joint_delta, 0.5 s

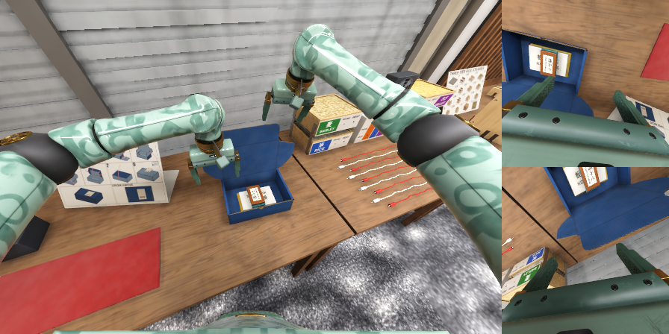R joints 89 17 -64 67 105 -113 78, 628 -104 341, 29 14 -95, -8 99 12, 110. L joints 86 28 -84 96 121 -114 121, 471 102 227, -1 0 -100, -26 97 0, 110. Torso joints 383. Base. Head 0 46. Camera 131 -1 621, 69 0 -72, 0 -100 0

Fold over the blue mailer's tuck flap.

R467512494535470528504500 L483530497591399523517500 B500500500
